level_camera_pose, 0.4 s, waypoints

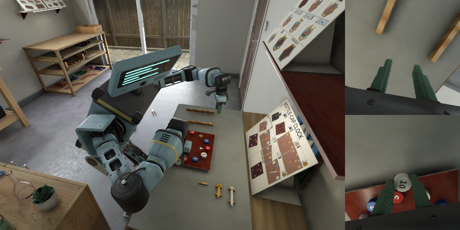R 11 686 573, -1 100 -1, -96 0 28, 29. L 277 655 955, -1 100 1, 0 -1 100, 37. Base. Camera 1606, -1 59 81, 100 3 0
R503671393499600499404500528029 L569664489499600501500499600037 B500500500

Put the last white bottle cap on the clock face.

R513666408499600499450500586025
